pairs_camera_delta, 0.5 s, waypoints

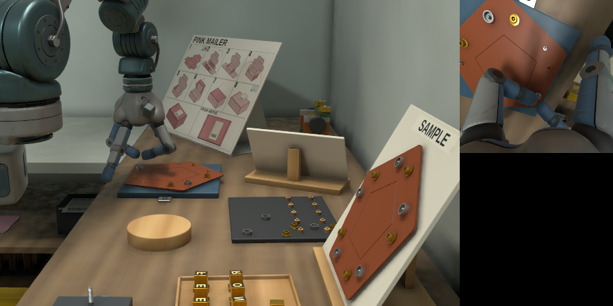R -184 28 1188, 1 97 26, -91 -10 40, 6, tips 0 -12 124, 120 0 142, 0 14 124, -120 0 142. Base. Camera 358, 0 -97 -26

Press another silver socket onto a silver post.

position x=+61 y=+2 z=-94 rotation rx=+0.2 ry=+7.7 rz=+2.0 grip=+6 thumb thumb_x=+0 thumb_y=-4 thumb_z=+3 index index_x=+3 index_y=+0 index_z=-3 middle middle_x=+0 middle_y=+2 middle_z=+3 ring ring_x=-3 ring_y=+0 ring_z=-3 | base forward=+1 left=+0 turn_left=-0.1
